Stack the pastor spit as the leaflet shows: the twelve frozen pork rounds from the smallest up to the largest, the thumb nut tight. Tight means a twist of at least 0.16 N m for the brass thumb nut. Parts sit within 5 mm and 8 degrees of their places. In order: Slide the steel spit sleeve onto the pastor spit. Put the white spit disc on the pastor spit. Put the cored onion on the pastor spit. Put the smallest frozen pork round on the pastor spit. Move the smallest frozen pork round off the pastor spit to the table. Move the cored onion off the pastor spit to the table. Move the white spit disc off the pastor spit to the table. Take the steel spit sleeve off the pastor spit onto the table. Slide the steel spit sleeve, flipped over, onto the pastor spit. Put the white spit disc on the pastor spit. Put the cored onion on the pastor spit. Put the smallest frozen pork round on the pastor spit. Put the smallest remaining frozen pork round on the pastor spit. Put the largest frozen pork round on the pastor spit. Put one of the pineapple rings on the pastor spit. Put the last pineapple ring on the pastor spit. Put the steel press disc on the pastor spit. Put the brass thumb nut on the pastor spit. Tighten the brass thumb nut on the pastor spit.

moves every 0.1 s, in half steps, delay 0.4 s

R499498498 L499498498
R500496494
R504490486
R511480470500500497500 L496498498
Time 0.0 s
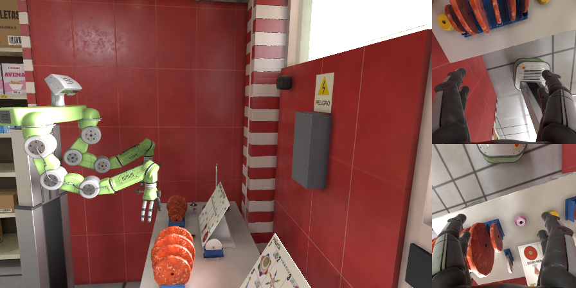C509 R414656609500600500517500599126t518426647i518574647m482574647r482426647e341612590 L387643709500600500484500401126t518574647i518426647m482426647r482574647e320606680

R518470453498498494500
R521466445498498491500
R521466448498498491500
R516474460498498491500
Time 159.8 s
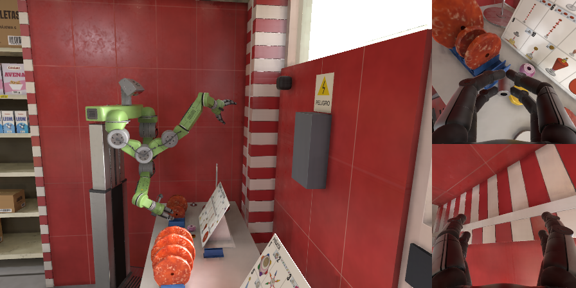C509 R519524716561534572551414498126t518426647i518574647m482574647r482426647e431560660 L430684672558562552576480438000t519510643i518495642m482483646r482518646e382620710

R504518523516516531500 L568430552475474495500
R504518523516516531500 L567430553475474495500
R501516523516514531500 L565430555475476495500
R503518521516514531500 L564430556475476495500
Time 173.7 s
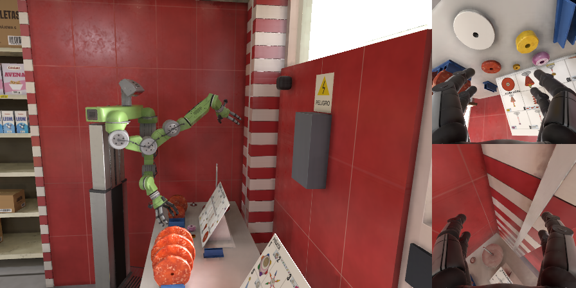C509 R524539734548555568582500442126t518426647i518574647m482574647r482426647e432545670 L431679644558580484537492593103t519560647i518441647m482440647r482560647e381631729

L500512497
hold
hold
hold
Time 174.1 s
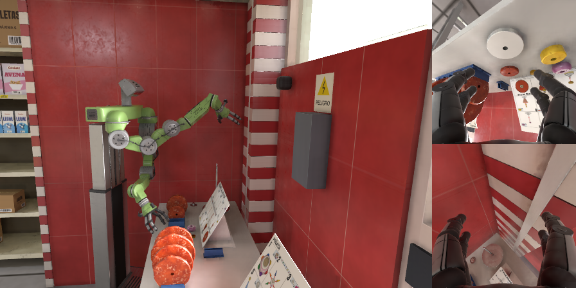C509 R524539733548555568582500442126t518426647i518574647m482574647r482426647e432545670 L420686634562574474540499592103t519560647i518441647m482440647r482560647e379632727

hold
hold
L500500500
L501502502
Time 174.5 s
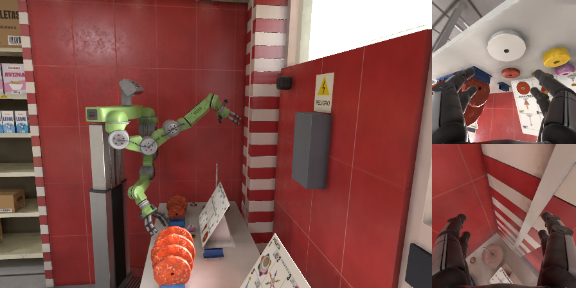C509 R524539733548555568582500442126t518426647i518574647m482574647r482426647e432545670 L420688633561575473540500592103t519560647i518441647m482440647r482560647e379633727

hold
hold
hold
L502510499
L504526499
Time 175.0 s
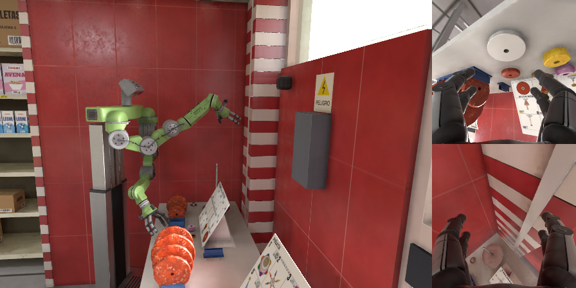C509 R524539733548555568582500442126t518426647i518574647m482574647r482426647e432545670 L420688634561575473540500592103t519560647i518441647m482440647r482560647e379633727

L506544500
L507554502500498497500
L510548499
L509538498
L507530496
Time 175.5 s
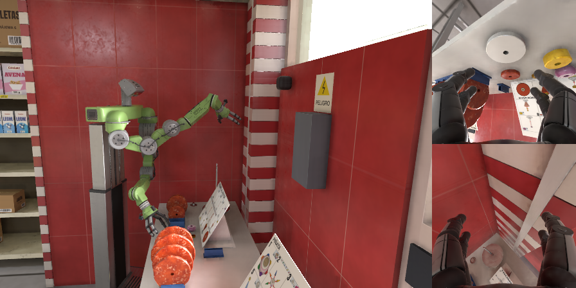C509 R524539734548555568582500442126t518426647i518574647m482574647r482426647e432545670 L421691633561575473540500592103t519560647i518441647m482440647r482560647e379633726

L506524498t500496500i500501500m500502500r500498500
L503516497t500491500i500507500m500508500r500492500
L503510497t500488500i500510500m500511500r500489500
L502504499i500510500m500511500r500489500
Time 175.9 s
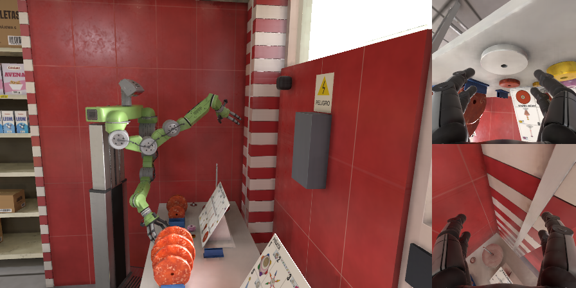C509 R524539733548555568582500442126t518426647i518574647m482574647r482426647e432545670 L423701633562574474539499592103t519560647i518441647m482440647r482560647e380634724

Lt500497500i500503500m500510500r500490500
Lt500502500i500507500m500505500r500495500
Lt500496501i500516500m500511500r500489500
Lt500489500i500522499m500516499r500484499
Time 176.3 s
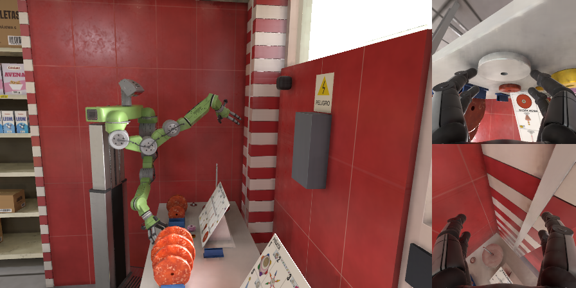C509 R524539733548555568582500442126t518426647i518574647m482574647r482426647e432545670 L425705633562574474539499592089t519552647i518447647m482447647r482553647e380635722

Lt500487500i500518499
Lt500477498i500526497m500517497r500483497
Lt500476498i500527497m500513497
L497490500t500482499i500523498m500504499r500496499
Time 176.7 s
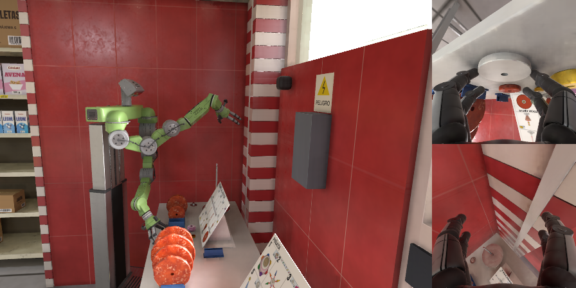C509 R524539733548555568582500442126t518426647i518574647m482574647r482426647e432545670 L425705633562574474539499592086t519553647i518450647m482457647r482543647e380635722

L497480500t500486499i500519498m500494501r500506501
L499476498t500489500i500516499m500490502r500510502
L499478498t500490500i500515500m500490502r500510502
L499484498t500492500i500514500m500492501r500508501
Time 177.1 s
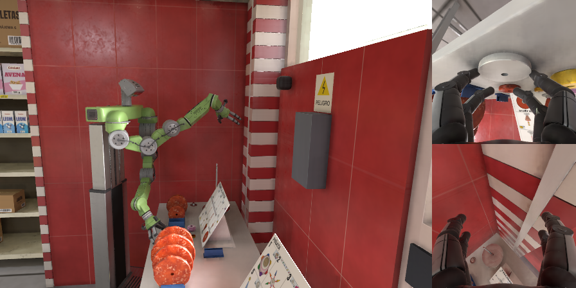C509 R524539733548555568582500442126t518426647i518574647m482574647r482426647e432545670 L425705633562574474539499592084t519550647i518451647m482477644r482523644e380635722

Li500512500m500494500r500506500
L498498501500500500500t500491500i500515500m500499500r500501500
Lt500486500i500521499m500506499r500494499
Lt500481499i500528498m500513498r500487498
